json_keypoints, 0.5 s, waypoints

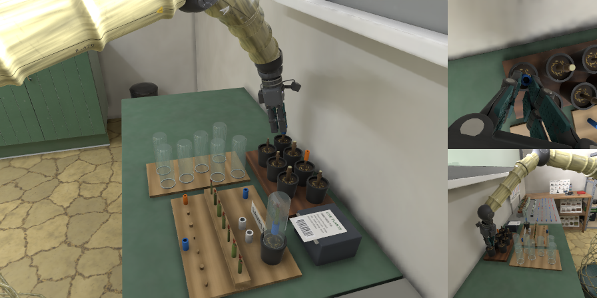R 976 -344 132, 11 -21 -97, -91 -40 -1, 14. Base. Camera 133 -760 644, 66 51 -55, 62 -79 1
{"arm": {"points": [963.5, -318.3, 248.1, 992.0, -336.9, 131.8, 960.4, -350.8, 131.4]}, "base": [0.0, 0.0, 0.000]}

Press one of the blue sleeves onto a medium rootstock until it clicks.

{"arm": {"points": [964.8, -321.0, 250.2, 996.4, -334.7, 133.1, 955.5, -352.8, 132.8]}, "base": [0.2, 0.0, 0.000]}
